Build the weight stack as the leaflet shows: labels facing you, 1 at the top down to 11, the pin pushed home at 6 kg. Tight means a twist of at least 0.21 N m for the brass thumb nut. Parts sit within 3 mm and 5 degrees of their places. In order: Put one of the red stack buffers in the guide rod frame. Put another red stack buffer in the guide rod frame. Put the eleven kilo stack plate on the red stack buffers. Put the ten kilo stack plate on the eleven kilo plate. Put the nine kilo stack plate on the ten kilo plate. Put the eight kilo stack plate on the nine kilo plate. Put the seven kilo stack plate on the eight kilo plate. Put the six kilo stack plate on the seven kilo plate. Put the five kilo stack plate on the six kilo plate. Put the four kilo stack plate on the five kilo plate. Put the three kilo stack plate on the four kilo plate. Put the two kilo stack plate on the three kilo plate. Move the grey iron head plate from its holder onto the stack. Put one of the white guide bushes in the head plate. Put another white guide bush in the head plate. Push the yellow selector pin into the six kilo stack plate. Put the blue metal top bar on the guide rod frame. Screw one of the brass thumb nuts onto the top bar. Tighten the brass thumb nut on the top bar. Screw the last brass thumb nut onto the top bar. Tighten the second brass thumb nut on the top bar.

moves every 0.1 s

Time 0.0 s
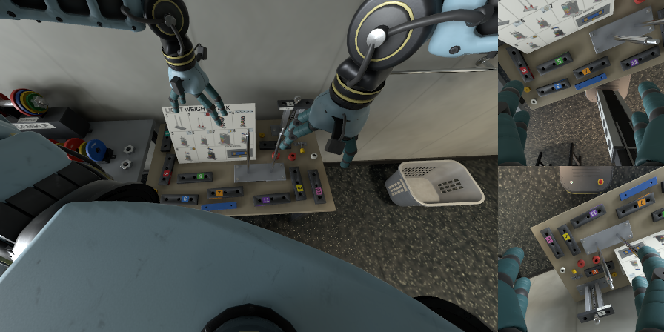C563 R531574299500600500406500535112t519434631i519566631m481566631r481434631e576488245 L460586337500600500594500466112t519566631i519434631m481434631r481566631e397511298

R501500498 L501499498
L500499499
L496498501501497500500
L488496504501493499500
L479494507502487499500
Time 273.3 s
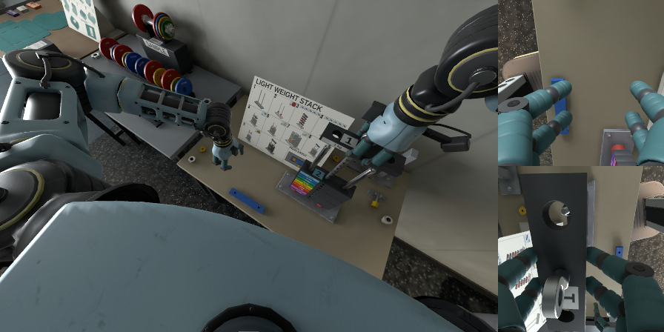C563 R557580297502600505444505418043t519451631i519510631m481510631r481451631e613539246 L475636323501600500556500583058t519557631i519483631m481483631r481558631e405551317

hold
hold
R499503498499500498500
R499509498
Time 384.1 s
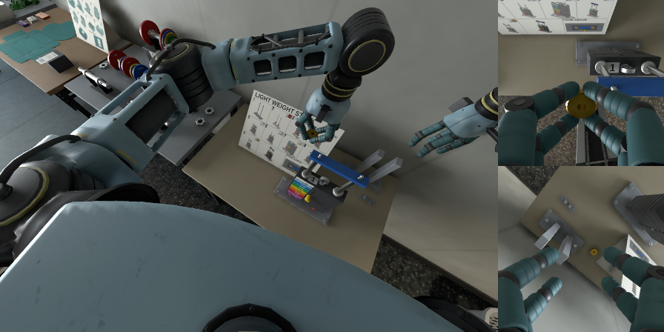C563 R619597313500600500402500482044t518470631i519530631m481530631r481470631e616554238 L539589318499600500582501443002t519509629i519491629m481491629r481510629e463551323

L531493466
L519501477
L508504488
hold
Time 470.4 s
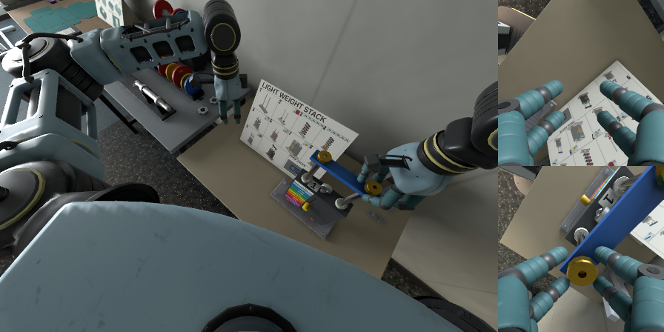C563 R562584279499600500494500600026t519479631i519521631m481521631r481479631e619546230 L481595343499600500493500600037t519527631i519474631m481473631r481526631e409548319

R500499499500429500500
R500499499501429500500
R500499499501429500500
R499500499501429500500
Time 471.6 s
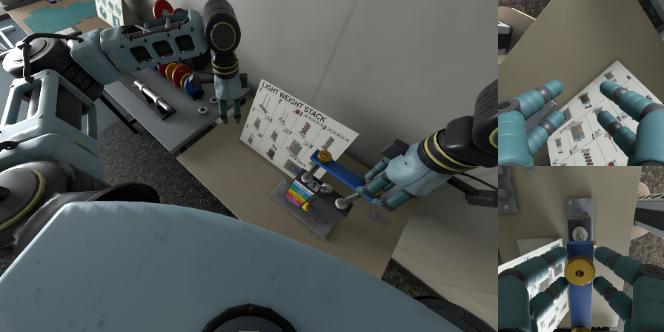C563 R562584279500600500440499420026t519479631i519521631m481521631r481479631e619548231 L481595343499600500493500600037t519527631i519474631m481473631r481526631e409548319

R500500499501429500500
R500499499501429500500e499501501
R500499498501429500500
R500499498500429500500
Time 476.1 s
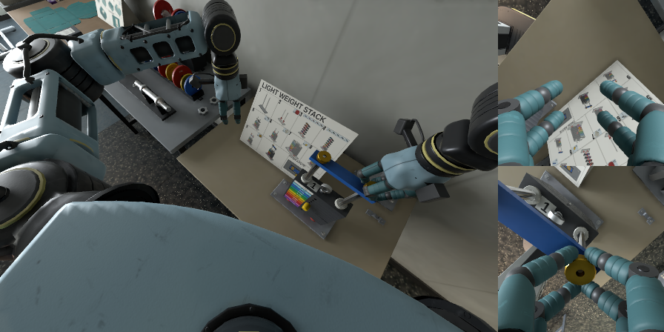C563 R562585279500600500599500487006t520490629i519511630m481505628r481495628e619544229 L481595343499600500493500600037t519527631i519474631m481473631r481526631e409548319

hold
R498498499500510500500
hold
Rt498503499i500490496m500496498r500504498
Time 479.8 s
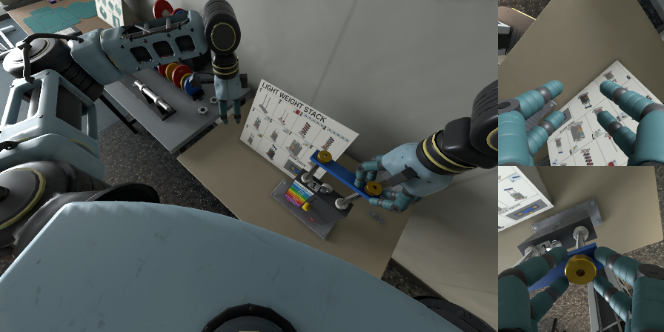C563 R562585279500600500552500414027t519479631i519521631m481522631r481479631e619549231 L481595343499600500493500600037t519527631i519474631m481473631r481526631e409548319

R500499499
R500500499
hold
hold
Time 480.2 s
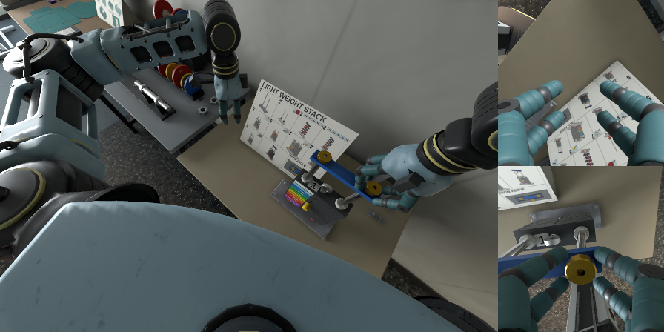C563 R562585279499600500564501424027t519479631i519521631m481522631r481479631e619550231 L481595343499600500493500600037t519527631i519474631m481473631r481526631e409548319

R499500499500501499500t500506500i500495500m500495500r500505500
R499500499500502499500
R499500499500504500500t500506500i500495500m500495500r500505500
R500500499500506500500t500504500i500495500m500495500r500505500
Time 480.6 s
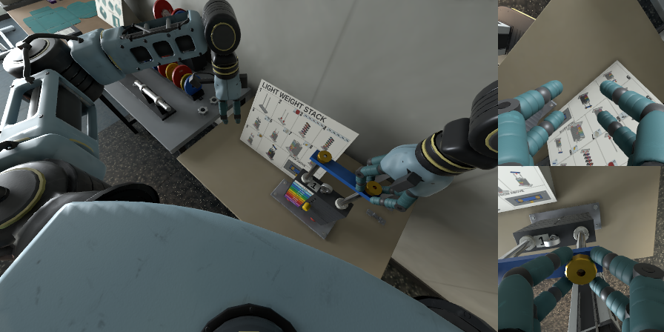C563 R562585279500600500562500422016t519485631i519517631m481517631r481483631e619550231 L481595343499600500493500600037t519527631i519474631m481473631r481526631e409548319

R500500499500509500500i500495500m500495500r500505500
R500500499500515500500t500507497i500490496m500490496r500510496
R500500499500531500500t500513494i500482492m500483492r500517492
R499500498500549500500t500509496i500489495m500490495r500510495e500497500
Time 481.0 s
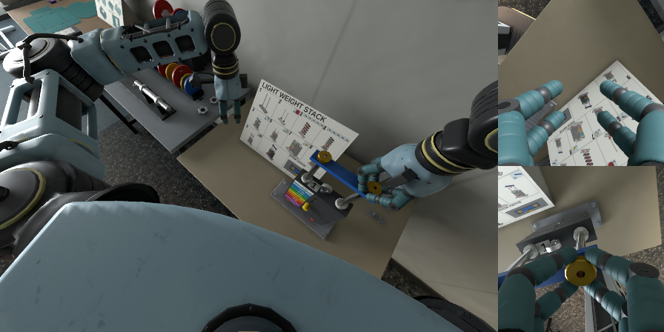C563 R562585279500600500543500410005t519490630i519511630m481510629r481490629e619550231 L481595343499600500493500600037t519527631i519474631m481473631r481526631e409548319

R499499498500562500500i500490495m500492496r500509496
R499498498500568500500t499507497i500490495m500491496r500510495
R499498498500570500500t499508496i500487494m500489495r500512494
R499498498500571500500t499509496i500486493m500487494r500514493e501496499
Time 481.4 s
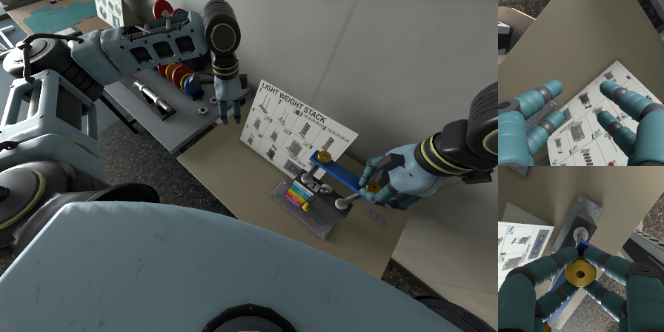C563 R562585279500600500469500405005t519490629i519510629m481509629r481490629e619549231 L481595343499600500493500600037t519527631i519474631m481473631r481526631e409548319

R499498498499571500500t499511495i500484492m500485493r500516492
R499498498499571500500i500483491m500485492r500517491
R499498498500571500500t499513495i500482491m500484492r500518491
R500498498500571500500i500483492
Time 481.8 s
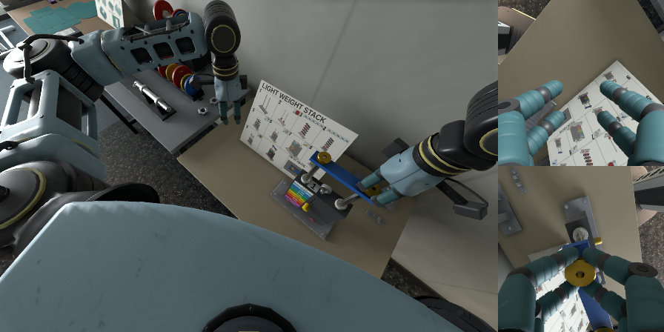C564 R562586279500600500410500457003t519491629i519509629m481508628r481491629e619549230 L481596343499600500493500600037t519527631i519474631m481473631r481526631e409548319

R500498498500571500500t499512495i500484492m500485493r500517492e501495499
R499498498500571501500t499510496i500485493m500486494r500515493
R499498498500571500500t499508497i500488495m500489495r500512495
R499498498500571500500t499506498i500490496m500491496r500510496
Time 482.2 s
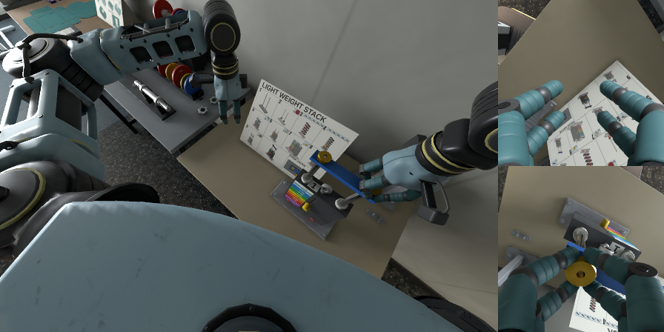C563 R562585279500600500407500536003t519491630i519510630m481509629r481491629e619547230 L481595343499600500493500600037t519527631i519474631m481473631r481526631e409548319

R499498498500571500500t499505498i500492497m500493497r500508497
R499499498500570500500t499503499i500494498m500496498r500505498
R499499498500570501500t499502499i500496499m500498499r500503499
R499499498500571501500t499501500i500498499m500499500r500501500e500497500
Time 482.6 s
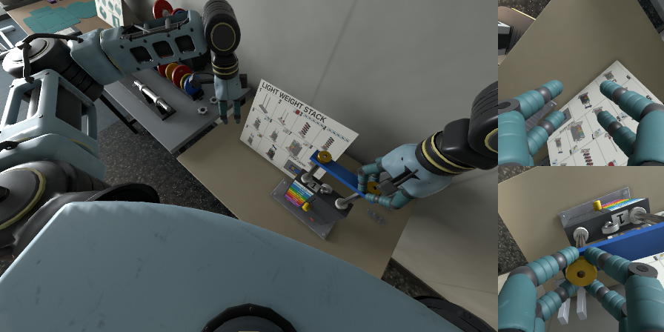C563 R562585279499600500461500592005t519490630i519511630m481511630r481490630e619547230 L481595343499600500493500600037t519527631i519474631m481473631r481526631e409548319

R499499498500571500500t499500500i500499499m500499500r500500499
R499499498500571500500m500499500r500499500
R499499498500571500500i500499499m500500499
R499499498500571500500e500495499 Le501499501
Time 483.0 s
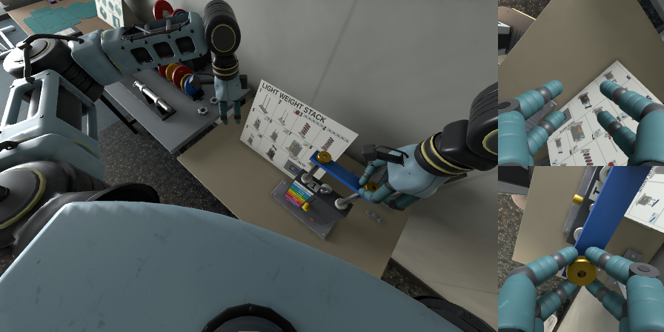C563 R562585279500600500540500592007t519489630i519512630m481512630r481489630e619546230 L481596343499600500493500600037t519527631i519474631m481473631r481526631e409548319

R499499499500571500500t500502499i500497499m500497499r500501500
R499499499500571500500t500503499i500494498m500493498r500504499
R500499499500571500500t500505497i500491496m500490496r500507497
R499499498500570500500t500505498
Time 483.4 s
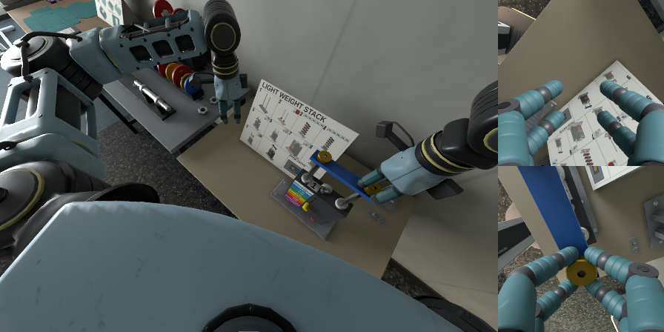C563 R562585279500600500594500535005t519490630i519511630m481511630r481490630e619544230 L481595343499600500493500600037t519527631i519474631m481473631r481526631e409547319

R499499498500570500500t500504498i500493497m500493497
R499499498500567500500i500493497m500492497
R499498498500549500500t499505498i500492497m500491497r500507497
Ri500491496m500491496r500508497
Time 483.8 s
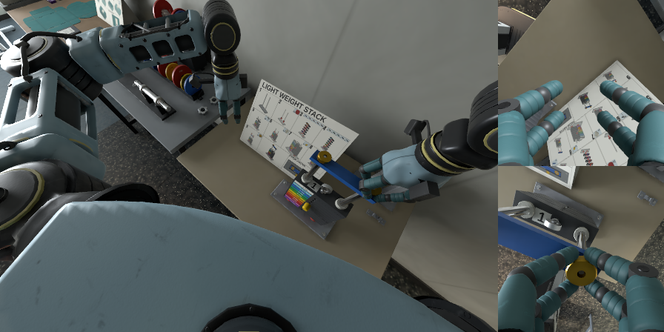C563 R562585279500600500595500468005t519490630i519511630m481511630r481490629e619544229 L481595343499600500493500600037t519527631i519474631m481473631r481526631e409547319

hold
Ri500492497
Rm500492497r500507497
hold
R499499498501497500500t500502499i500496498m500496498r500504498
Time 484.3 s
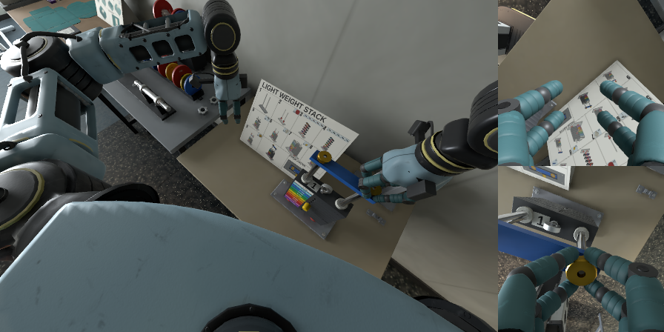C563 R562585279500600500593500463005t519490630i519511630m481511630r481490630e619544229 L481595343499600500493500600037t519527631i519474631m481473631r481526631e409547319

R499499498501493500500t500499500i500500499m500500499r500501500e500498499
R499499498500479500500t500498500i500502500m500502500r500498500 Le503504501
R499498498500459500500t500496500i500504500m500504500r500496500
R499499498500441500500t499491500i500507500m500508501r500492500
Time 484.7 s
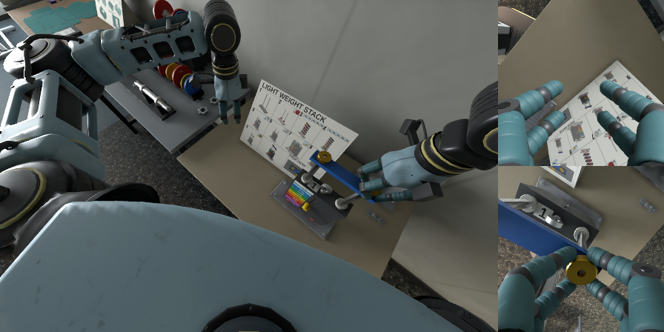C563 R562585279500600500600500490012t519487630i519515630m481513629r481487630e619544229 L481595343499600500493500600037t519527631i519474631m481473631r481526631e409548319

R499499498501432500500t499490501i500508501m500510502r500491501
R500500499501429500500t499492501i500508501m500509501r500494501e500500499
R500499499501429500500t500497501i500504501m500504501
R500499500500429500500i500501500m500501500
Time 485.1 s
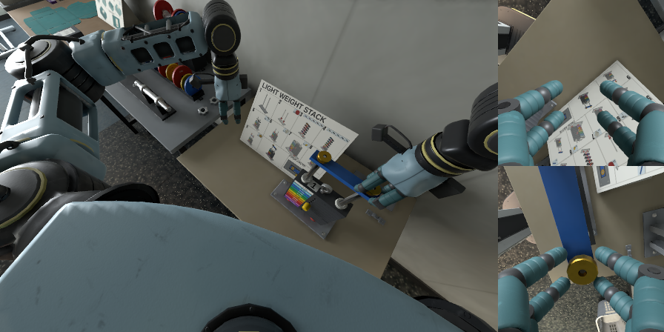C563 R562585279499600501576500565028t519479631i519522631m481522631r481480631e619545229 L481595343499600500493500600037t519527631i519474631m481473631r481526631e409548319

R500500499500429500500i500499500r500499500
R500500499500428500500
R500500499501428500500
R499499499501428500500
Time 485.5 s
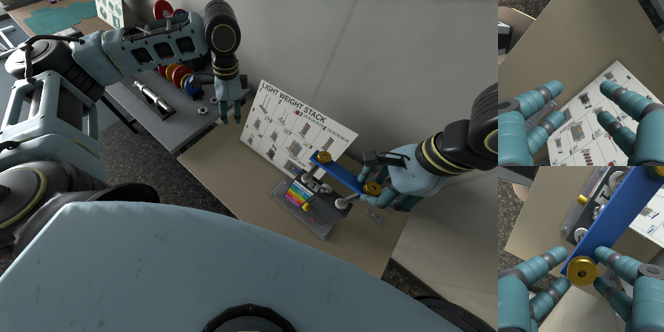C563 R562585279499600500505500600027t519479631i519521631m481522631r481479631e619546229 L481595343499600500493500600037t519527631i519474631m481473631r481526631e409548319

R499499499501429500500
R499500499500429499500e500501503
R500500499500429499500
R500500499500429499500
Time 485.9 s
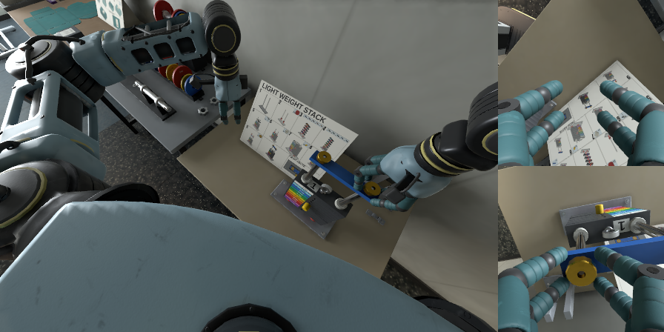C563 R562586279500600500431500572026t519479631i519521631m481522631r481479631e619547230 L481596343499600500493500600037t519527631i519474631m481473631r481526631e409548319

R499499499500429500500
R499499499500429500500
R499499499500428500500
R500500499500428500500e500500502
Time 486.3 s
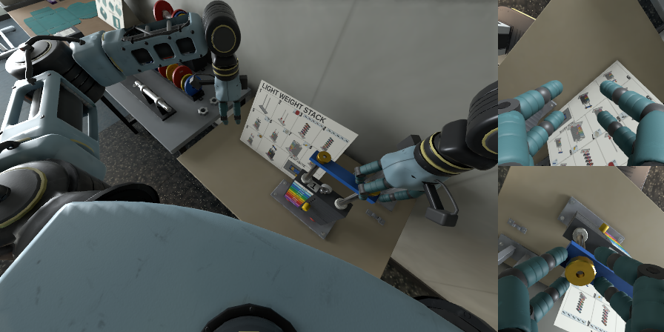C563 R562586279499600500400499499026t519479631i519521631m481522631r481479631e619548231 L481596343499600500493500600037t519527631i519474631m481473631r481526631e409548319

R500500499500428500500
R500500499501429500500
R499499499501429500500
R499500499501429500500
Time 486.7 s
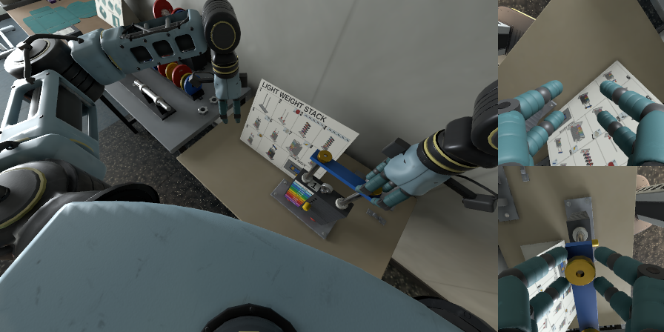C563 R562584279499600500432499427026t519479631i519521631m481522631r481479631e619548231 L481594343499600500493500600037t519527631i519474631m481473631r481526631e409548319

R499499499501429500500
R500500498500429500500e500500500
R500499498500429499500
R500500498501428499500
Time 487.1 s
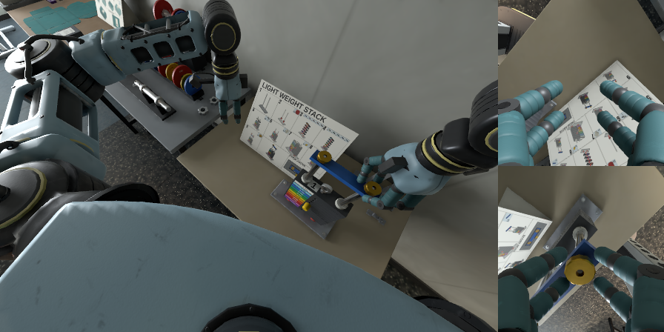C563 R562585279500600500506500400026t519479631i519521631m481522631r481479631e619549231 L481595343499600500493500600037t519527631i519474631m481473631r481526631e409548319

R499500499501428500500
R499500499500441500500
R500499499500463500500
R500499499
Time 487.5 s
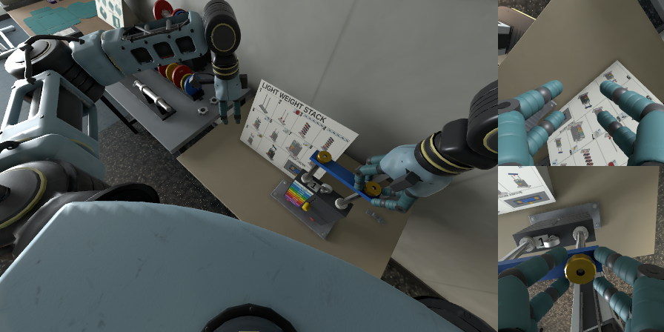C563 R562585279500600500563500422026t519479631i519521631m481522631r481479631e619550231 L481595343499600500493500600037t519527631i519474631m481473631r481526631e409548319

hold
hold
hold
Rt500505500i500495500m500496500r500504500
R499500499500502500500
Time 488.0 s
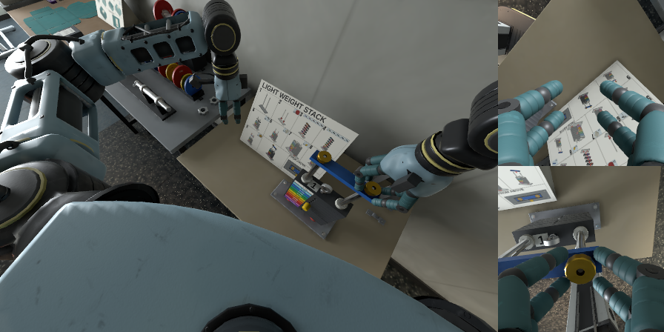C563 R562585279500600500564500423022t519481631i519519631m481520631r481481631e619550231 L481595343499600500493500600037t519527631i519474631m481473631r481526631e409548319

R499500499500504500500t500505500m500496500r500504500
R499500499500505500500t500505500i500495500m500496500r500504500
R500500499500508500500i500496500m500496500r500504500
R500500499500514500500t500501500i500496500m500496500r500504500
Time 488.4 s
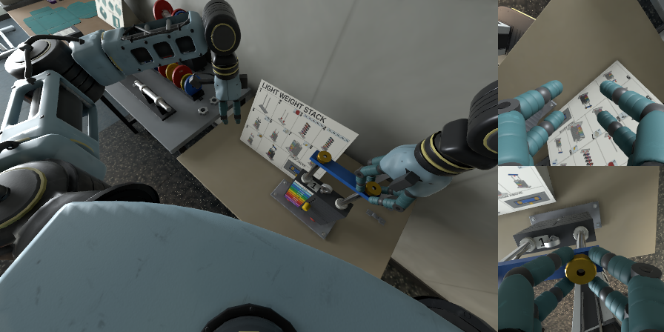C563 R562585279500600500559500419014t519486631i519515631m481516631r481485631e619550231 L481595343499600500493500600037t519527631i519474631m481473631r481526631e409548319

R500500499500532500500t500505498i500493497m500494498r500506498
R499500499500550500500t500512494i500483492m500484493r500516493
R499499499500563500500t500513494i500483492m500484492e501496499
R499499498500568500500t500512495i500483492m500485493r500515493
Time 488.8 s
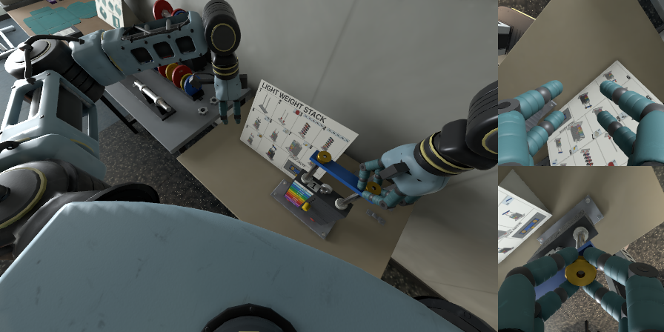C563 R562586279500600500508500400004t519490629i519510629m481509628r481490629e619550231 L481595343499600500493500600037t519527631i519474631m481473631r481526631e409548319

R499498498500570500500t499510496i500483492m500486493r500515493
R499498498500571500500t499511495i500482491m500485492r500517491
R499498499500571500500i500482490m500484492
R499498499499571500500t499512494i500481490m500484491r500518490
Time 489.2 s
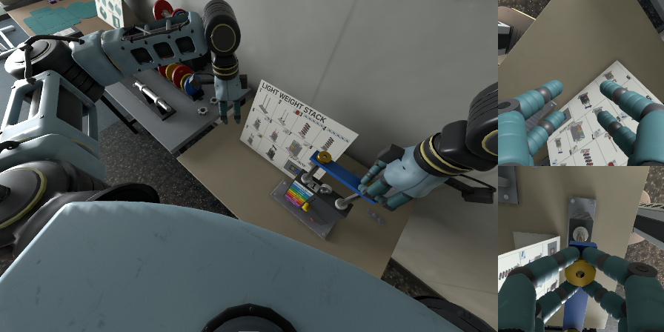C563 R562586279500600500434500425002t520491629i519509629m481508628r481490629e619549230 L481595343499600500493500600037t519527631i519474631m481473631r481526631e409548319

R499498498499570500500t499510495i500483491m500485492r500517491e501495500
R500498498499570500500i500484492m500487493r500516492
R500498498500571500500t499509496r500515492
R499498498500571500500i500485493m500488494r500514493
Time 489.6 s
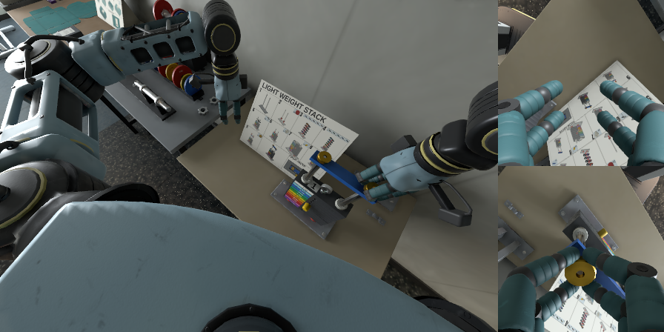C563 R562586279500600500400500496002t520491629i519509629m481508628r481490629e619548230 L481595343499600500493500600037t519527631i519474631m481473631r481526631e409548319

R499498498500571500500t499508497
R499498498500570500500
R499498497500570500500
R499498497500571500500t499507497i500486493m500489495r500513494e501496499
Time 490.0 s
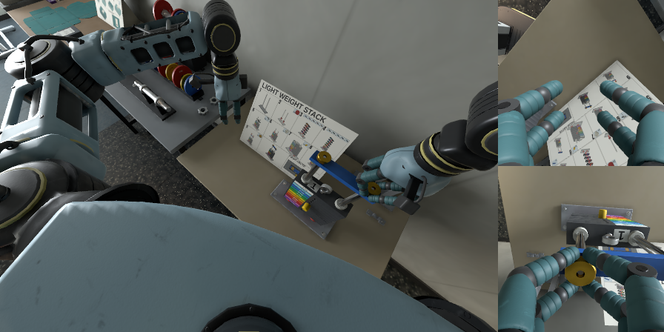C563 R562586279500600500428500569002t520491629i519510629m481509628r481490629e619547230 L481595343499600500493500600037t519527631i519474631m481473631r481526631e409548319

R499498497500571501500i500488494m500490495r500511494
R499498497500571501500t499506497i500489494m500491496r500510495
R499498497500570501500t499505498i500490495m500492496r500509496
R499498498499570500500
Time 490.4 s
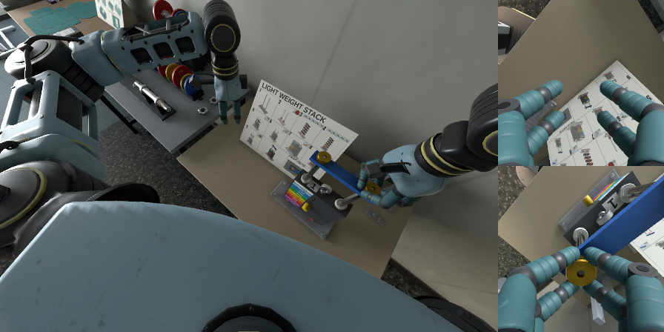C563 R562586279499600501500499600003t520491629i519510630m481509629r481491629e619547229 L481595343499600500493500600037t519527631i519474631m481473631r481526631e409548319

R498498498499571500500i500489495e500495501 Le501499501
R498498498500571500500
R498498498500571500500
R499498498500571500500
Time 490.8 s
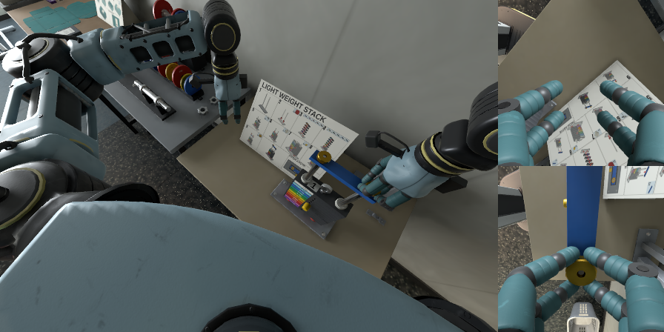C563 R562585279500600500572500569003t520491629i519510630m481510629r481491629e619545229 L481595343499600500493500600037t519527631i519474631m481473631r481526631e408548319

R499498498500571500500
R499498498500571500500
R499498498500570500500
R499498498500567500500e499495501
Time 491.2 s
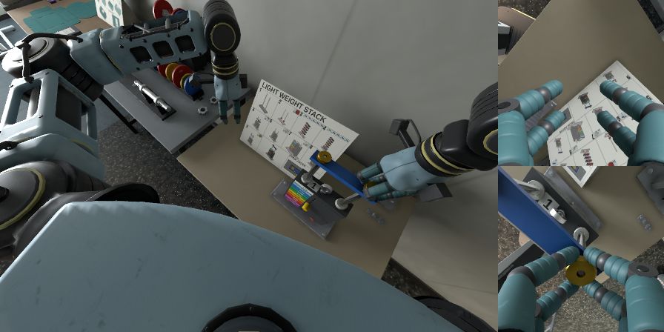C563 R562585279500600500600500496003t520491629i519510630m481509629r481491629e619545229 L481595343499600500493500600037t519527631i519474631m481473631r481526631e409548319

R499498498500548500500
R499498498500527500500
hold
hold
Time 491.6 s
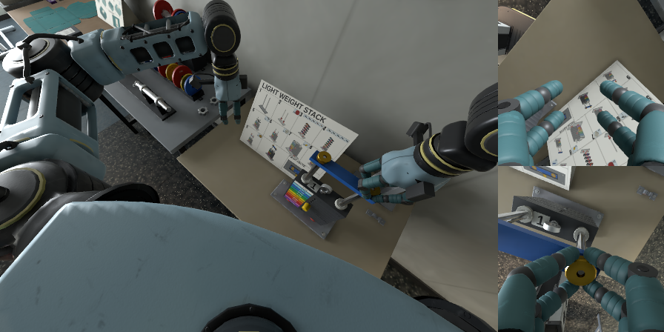C563 R562586279500600500593500464003t520491629i519510630m481509629r481490629e619544229 L481596343499600500493500600037t519527631i519474631m481473631r481526631e409548319

hold
hold
R499498498500495500500t499503498i500491496m500494497r500507497
R499498498500487500500t499497500i500499499m500501500r500500499
R499498498500468500500t499491502i500507501m500509502r500492502
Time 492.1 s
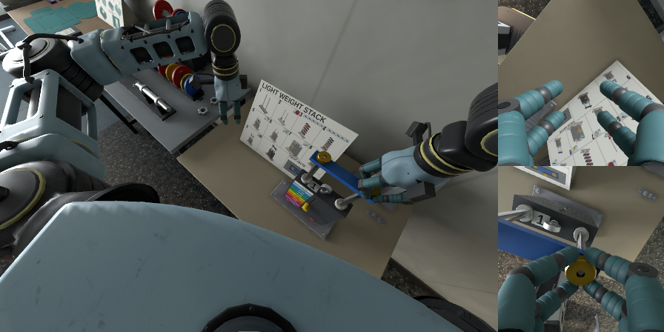C563 R562586279500600500595500468005t520490629i519511630m481510629r481490629e619544229 L481595343499600500493500600037t519527631i519474631m481473631r481526631e409548319

R498498498500449500500t499489502i500510502m500512503r500489502
R498498499501436500500t499489502i500511502m500512503r500489502
R499499499501431500500i500509501m500508501r500493501
R500500499501429500500t500498500i500504500m500503500r500497500
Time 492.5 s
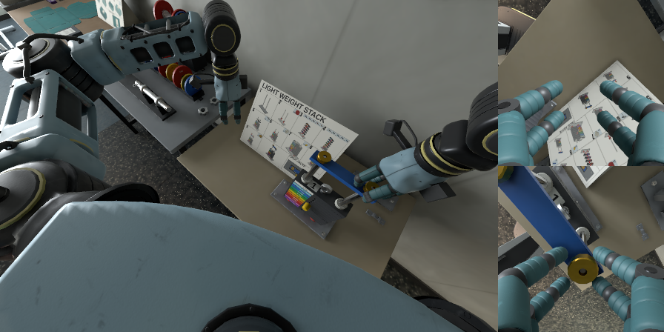C563 R562585279499600500595500530027t519478631i519521632m481521631r481479631e619545230 L481595343499600500493500600037t519527631i519474631m481473631r481526631e409548319

R500500499500429500500i500500499e499501501
R500500499500429500500t500501500i500498500m500499500
R500499499500429500500r500501500
R500499499501429500500i500499500
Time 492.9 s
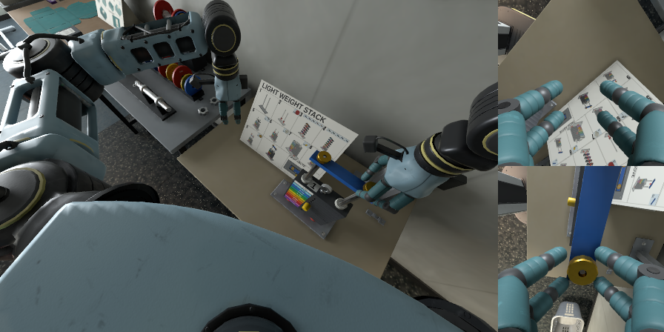C563 R562586279499600500544500590027t519478631i519521631m481521631r481478631e619546229 L481596343499600500493500600037t519527631i519474631m481473631r481526631e409548319

R500499499501429500500
R500500499501429500500
R499500499500429499500e500500503
R499500499500428499500 Le502502501
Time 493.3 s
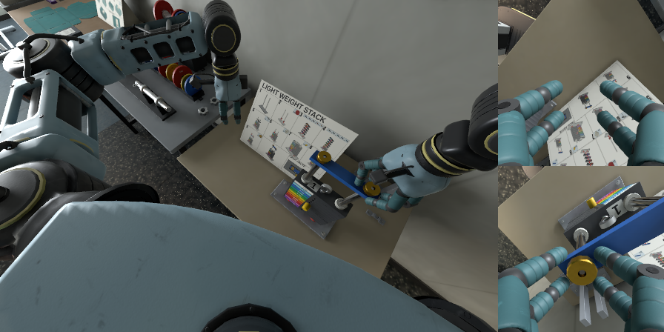C563 R562586279499600500465499594026t519479631i519521631m481521631r481479631e619547230 L481596343499600500493500600037t519527631i519474631m481473631r481526631e409548319

R499499499500428499500
R499500499500429500500e500502502
R500499499500429500500
R500500499500429500500
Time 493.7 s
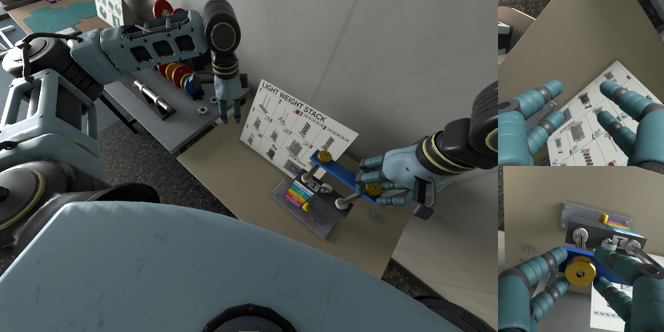C563 R562585279499600500408499539026t519479631i519521631m481521631r481479631e619547230 L481595343499600500493500600037t519527631i519474631m481473631r481526631e409548319

R500500499500429500500
R499500499500429500500
R499499499501429500500
R499499499501429500500e499501502
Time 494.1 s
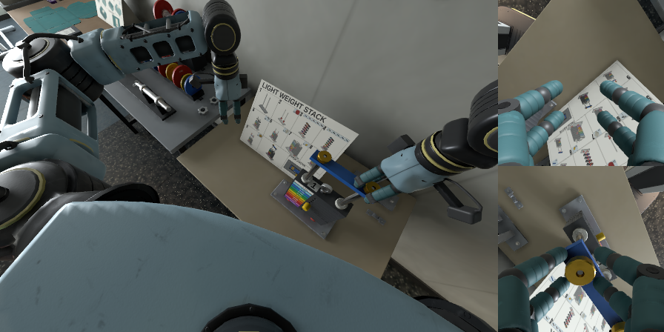C563 R562585279499600499408499460026t519479631i519521631m481521631r481479631e619548231 L481595343499600500493500600037t519527631i519474631m481473631r481526631e409548319

R499499499501428500500
R500500499501428500500
R500500499500429500500
R500500499500429499500
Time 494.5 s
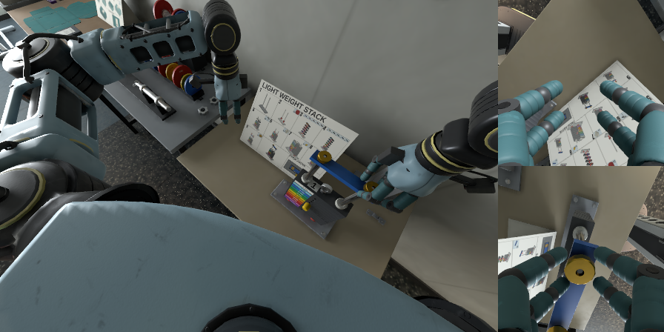C563 R562585279499600500467500406026t519479631i519521631m481521631r481479631e619549231 L481595343499600500493500600037t519527631i519474631m481473631r481526631e409548319

R500500499501429499500e499501502
R499499499501429500500
R499499498501433500500
R500499498500451500500
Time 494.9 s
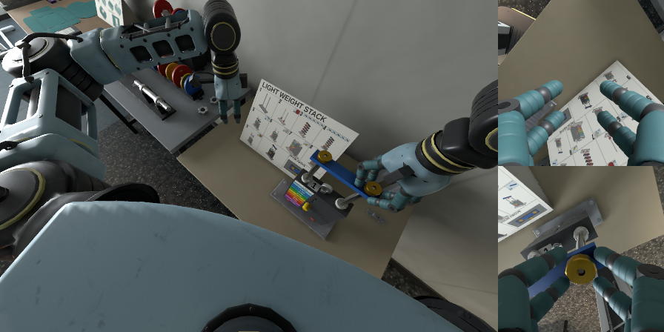C563 R562585279500600500544500410026t519479631i519521631m481521631r481479631e619549231 L481595343499600500493500600037t519527631i519474631m481473631r481526631e409547319

hold
R500500499500490500500
hold
hold
